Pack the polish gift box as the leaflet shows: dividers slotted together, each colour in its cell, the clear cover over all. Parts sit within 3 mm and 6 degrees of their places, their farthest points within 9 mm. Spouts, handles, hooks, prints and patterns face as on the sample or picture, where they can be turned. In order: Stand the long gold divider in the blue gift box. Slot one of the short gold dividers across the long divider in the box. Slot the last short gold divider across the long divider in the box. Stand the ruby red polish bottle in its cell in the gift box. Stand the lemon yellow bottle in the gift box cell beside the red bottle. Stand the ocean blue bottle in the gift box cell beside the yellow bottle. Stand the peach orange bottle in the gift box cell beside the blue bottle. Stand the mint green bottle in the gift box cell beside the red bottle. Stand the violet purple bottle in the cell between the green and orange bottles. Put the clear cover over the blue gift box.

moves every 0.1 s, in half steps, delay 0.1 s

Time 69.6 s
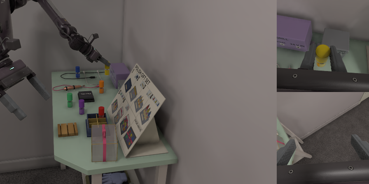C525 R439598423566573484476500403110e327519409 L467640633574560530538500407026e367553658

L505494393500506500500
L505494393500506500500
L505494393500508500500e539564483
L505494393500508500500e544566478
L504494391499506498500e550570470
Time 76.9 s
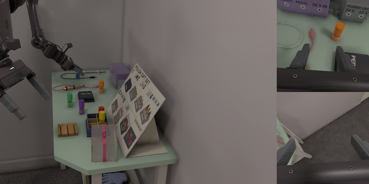C525 R439598423566573484476500403110e327519409 L427659648573563528536500407051e356548658

L455508597501494502500
L455508595501494502500
L457506594500496500500
L457506594500496500500
L458506590
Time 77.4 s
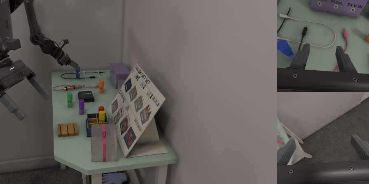C525 R439598423566573484476500403110e327519409 L416661675571563531540500408051e353543658

L464506576
L473504555500498500500e521510503
L481502536
L489500520
hold
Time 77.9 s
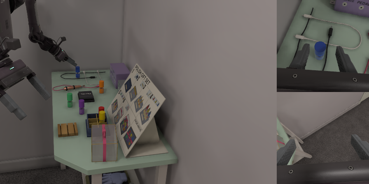C525 R439598423566573484476500403110e327519409 L408663695570564531541500409051e356545658

hold
L498498499
hold
L500502500
L509512502
L516522506
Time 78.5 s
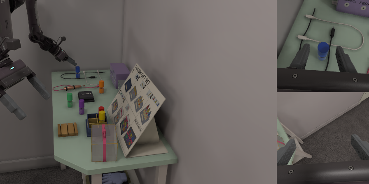C525 R439598423566573484476500403110e327519409 L408663695570564532541500409051e357546658

L519528507501502502500
L516528506
L511524503500500500500
L504516501
L499506498
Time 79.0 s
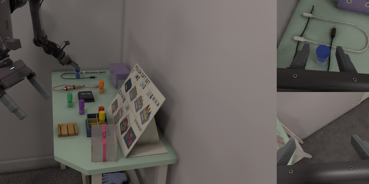C525 R439598423566573484476500403110e327519409 L413671697570564531541500409051e362554658

hold
hold
L499498498500500500472
hold
hold
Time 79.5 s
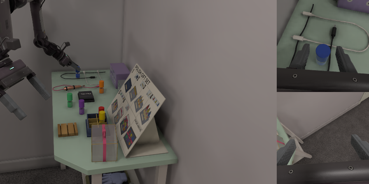C525 R439598423566573484476500403110e327519409 L413672697570564531541500409051e362554658

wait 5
L498498499500500500495
hold
hold
L497496497
hold
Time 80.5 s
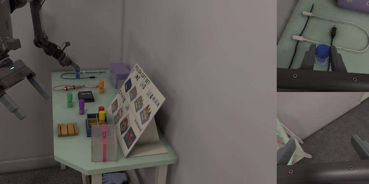C525 R439598423566573484476500403110e327519409 L413672697570564531541500409027e362554658

hold
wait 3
L499486496
L502472491
L512460466
L522456436
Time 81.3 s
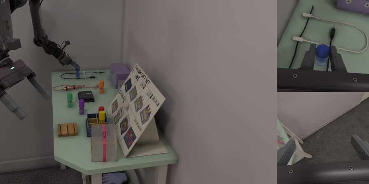C525 R439598423566573484476500403110e327519409 L413669696570565531541500409027e360551658

L531464413499502498500
L536474401499504498500
L538480401500504500500
L538482401500504500500
L538482401500504500500
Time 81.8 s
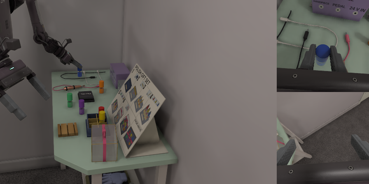C525 R439598423566573484476500403110e327519409 L422660670570564530539500408027e355542658

L536482401500504500500
L535482400499504498500
L537482399499504498500
L538482401500504500500
L538482401500504500500
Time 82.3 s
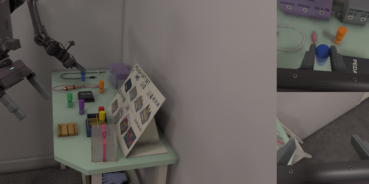C525 R439598423566573484476500403110e327519409 L432656645572564528536500407027e358546658

L535482400500504500500
L538482401499504498500
L538482401499506498500
L535482400
L536482401500504500500
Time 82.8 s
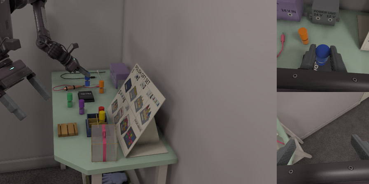C525 R439598423566573484476500403110e327519409 L442651617573564524532500405027e367558658

L536482401500504500500
L536482401500504500500e576566465
L536482401500504500500
L538482401499504498500
L536482401500504500500
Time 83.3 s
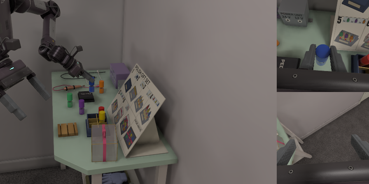C525 R439598423566573484476500403110e327519409 L454646586573564522528500404027e392579646

L536480401500504500500
L535482400500504500500
L535482400500504500500
L534482402499504498500
L532488402499504498500e536540418
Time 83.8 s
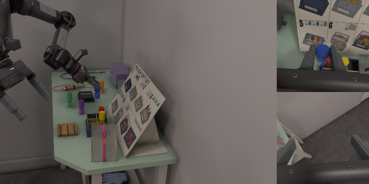C525 R439598422566573484476500403110e327519409 L465641558574564519525501403027e413586625

L533500406498504501500e523550417
L527534422498504501500
L520566443
L510574468
L501566489499502498500
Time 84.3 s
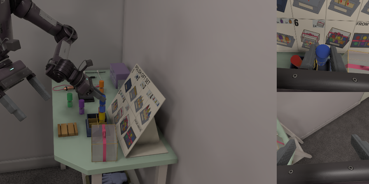C525 R439598422566573484476500403110e327519409 L472650536574565517522501402027e412601607

L498550501
L496530501
L497512503
hold
L499500502
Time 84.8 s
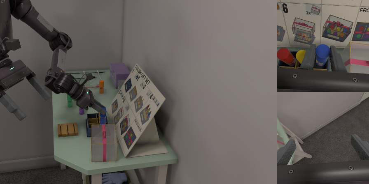C525 R439598422566573484476500403110e327519409 L473660535575564517521500402027e409605605

hold
hold
L497506503
L497516505
L497526505
L497530503501502502500
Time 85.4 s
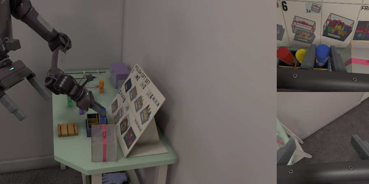C525 R439598422566573484476500403110e327519409 L473662536575564517521500402027e408606605

L496526501
L499520502
L499516502
L499512502
hold
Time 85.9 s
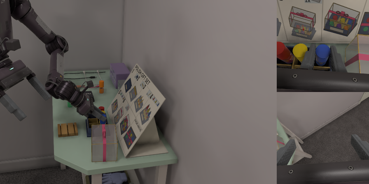C525 R439598422566573484476500403110e327519409 L473669536574565516521501402027e404609604

hold
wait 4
L499500504
hold
hold
hold
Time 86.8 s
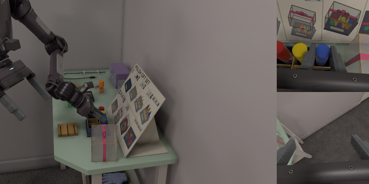C525 R439598422566573484476500403110e327519409 L473670536575565516521500402027e404609604

L499500502500500500510
L499500502500500500506
hold
hold
hold
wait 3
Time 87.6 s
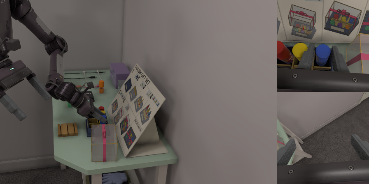C525 R439598422566573484476500403110e327519409 L473670536575565516521501402033e403610604

L496484501e499500498
L496470501500500500519
L499454502
L498442509
L494440533
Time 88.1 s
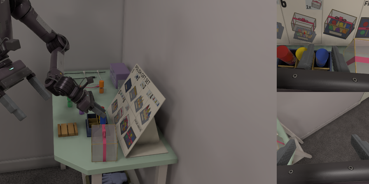C525 R439598422566573484476500403110e327519409 L473662536575565516520501402041e405608606

L487450559
L481468584
L478486597
L477498601e425494582
L477504601
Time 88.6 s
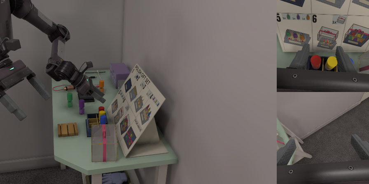C525 R439598423566573484476500403110e327519409 L468653559574565516520500402052e397599628

L479508601500502500500
L481510598
L477512599
L479510599
L479512601
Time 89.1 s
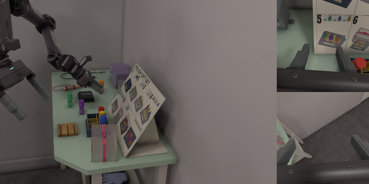C525 R439598423566573484476500403110e327519409 L463656584574565515519501402052e379592644

L479512599498502501500
L479512599
L477510599
L477510599
L479512599
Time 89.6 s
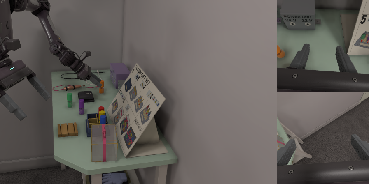C525 R439598423566573484476500403110e327519409 L458659612574565514518500402052e369570656

L481512598500502500500
L479510593
L482508579
L486506564
L489504544
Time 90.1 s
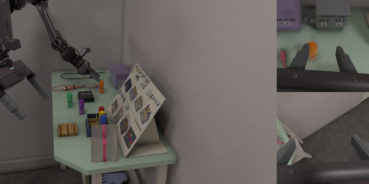C525 R439598423566573484476500403110e327519409 L454662637575565513517499402052e367556658

L492502525
L494500510
hold
L498498499
hold
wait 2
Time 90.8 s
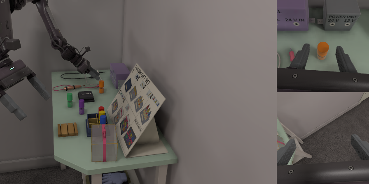C525 R439598423566573484476500403110e327519409 L453663642575565513517500402052e366553658

L499500498
L499500496
hold
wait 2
L507508502
L516520504
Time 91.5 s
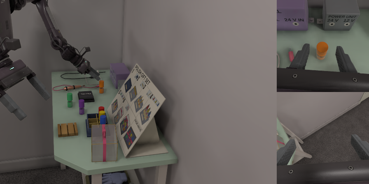C525 R439598423566573484476500403110e327519409 L453663642575565513517500402052e366555658

L519528503
L519530503
L515524502
L508518500
L502508499
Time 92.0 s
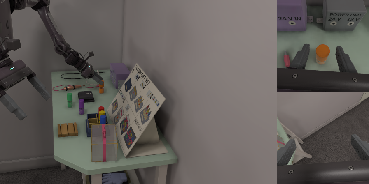C525 R439598423566573484476500403110e327519409 L458670642575565513517500402052e367563657

hold
L498498501502502499500
L498500501502502499472
L498500499500500500500
hold
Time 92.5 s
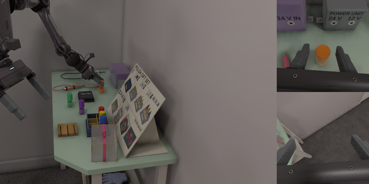C525 R439598423566573484476500403110e327519409 L458672643575565513517500401052e367564657

hold
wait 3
L498498501
L498498501500500500496
hold
hold
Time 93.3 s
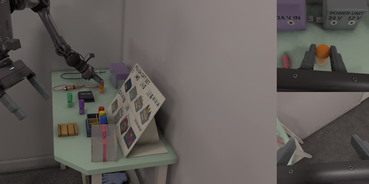C525 R439598423566573484476500403110e327519409 L458672643575565513517500401027e367564657

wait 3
L498486499
L498470494
L500454475500502500500
L501444448500504500500
L502446423500506500500
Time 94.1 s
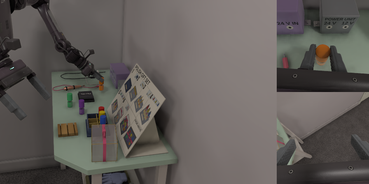C525 R439598423566573484476500403110e327519409 L458664639575566512516500401027e367560658

L504454408500510500500
L505464401500512500500
L504470398500514500500
L504474398500514500500
L504476398499514498500
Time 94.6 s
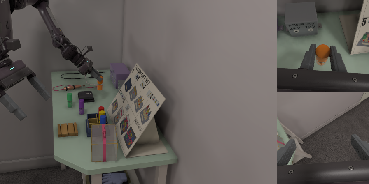C525 R439598423566573484476500403110e327519409 L459654612575566504505501400027e368559658

L503476396499514498500
L503476396500514500500
L503478396498514501500
L503480396498514501500e527558478
L501478396500514500500
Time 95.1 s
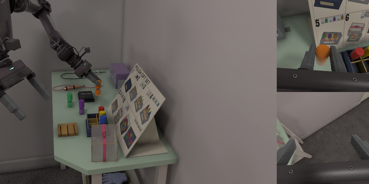C525 R439598423566573484476500403110e327519409 L461648583575566494492500400027e371573655

L502478398500514500500
L501482396500514500500
L503486396499514498500
L503496396499514498500
L502508398498514501500
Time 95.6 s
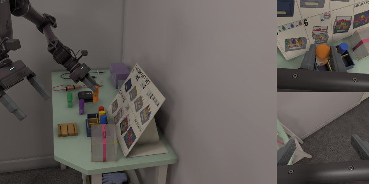C525 R439598423566573484476500403110e327519409 L462643554574565484479501402027e381591644

L501528409498512501500
L500548423500510500500
L499558449499508498500
L499556473
L498544492
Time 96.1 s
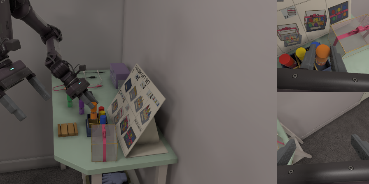C525 R439598422566573484476500403110e327519409 L462656532572565477470500405027e391604628

L496526501
L497512503
hold
hold
hold
hold
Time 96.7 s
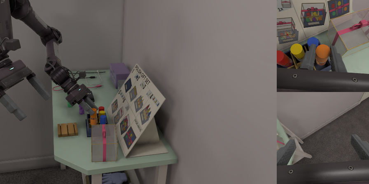C525 R439598422566573484476500403110e327519409 L462660532572565477470500405027e391605627

hold
L497498503
L497498505
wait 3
L497508503
L497518503501500502500
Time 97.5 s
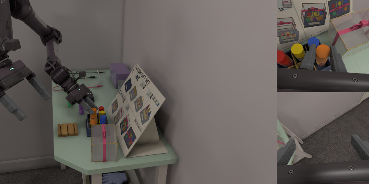C525 R439598422566573484476500403110e327519409 L462660533572565477470500405027e391605627

L498526501
L498530501
L496528501
L499520502
L499516502
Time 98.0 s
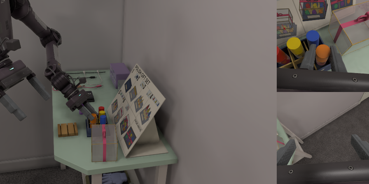C525 R439598422566573484476500403110e327519409 L462668532572566477470500405027e391606625

L499514502
hold
hold
L498500501500500500510
L498500501500500500506
hold
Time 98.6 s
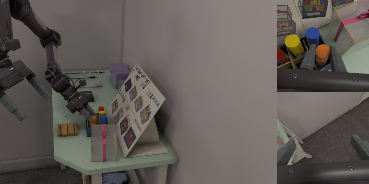C525 R439598422566573484476500403110e327519409 L462670532572566477470500405027e391607624

L499500502
hold
hold
hold
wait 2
L499486502
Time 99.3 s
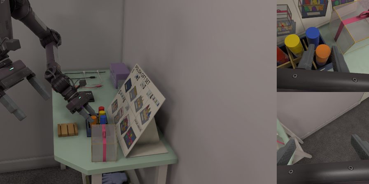C525 R439598422566573484476500403110e327519409 L462670533572566477470500405033e391607624

L499470502500500500519
L499450502
L494440508
L477442529500502500500
L457456555
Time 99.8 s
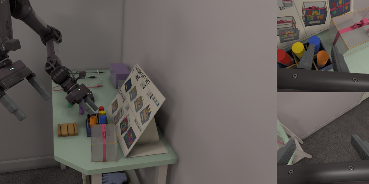C525 R439598422566573484476500403110e327519409 L461659534572566477469500405038e391604627

L443476575501502502500
L437494583501502502500
L436506585501504502500
L438510585
L438514585501502502500
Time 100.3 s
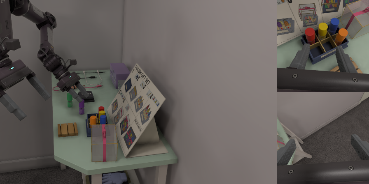C525 R439598423566573484476500403110e327519409 L444655558570567475467500406052e377585649

L437516583501504502500
L437518583501504502500
L437518583
L437518583501502502500
L441516580501504502500
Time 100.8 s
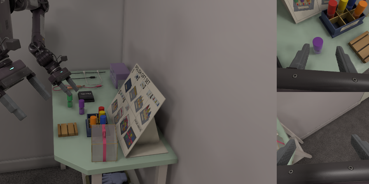C525 R439598423566573484476500403110e327519409 L429660579568569474464500407052e368568656

L448514570
L457512557
L470508537
L483504521502500499500
L492502510
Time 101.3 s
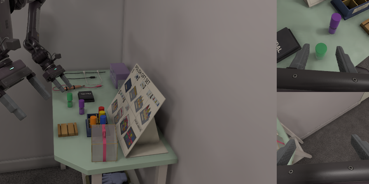C525 R439598423566573484476500403110e327519409 L417663595567569473463500407052e364555658

L497500503
hold
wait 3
L499500498
hold
hold
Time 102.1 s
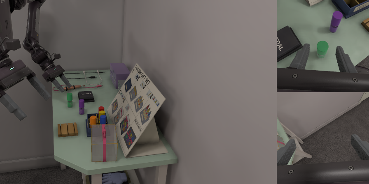C525 R439598423566573484476500403110e327519409 L417663595567569473463500407052e364555658

hold
L505510497
L515520494
L519528493
L517530493501500502500
L513526494
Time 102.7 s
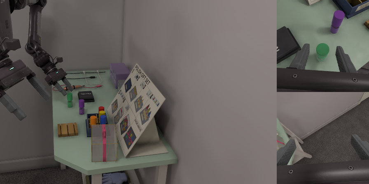C525 R439598423566573484476500403110e327519409 L420668594567569473463500407052e365560658

L507518496
L501510498
hold
hold
L498498501500500500472
hold
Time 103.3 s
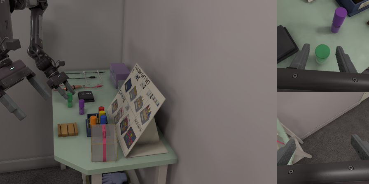C525 R439598423566573484476500403110e327519409 L422672593566570473463500407052e366564657

hold
hold
hold
hold
hold
hold
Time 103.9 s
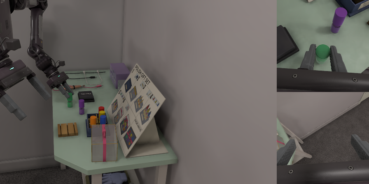C525 R439598423566573484476500403110e327519409 L422672593566570473463500407026e366564657

L498498501500500500496
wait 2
L500488500
L500474494
L504464470
L510460444499502498500
L517466423499504498500
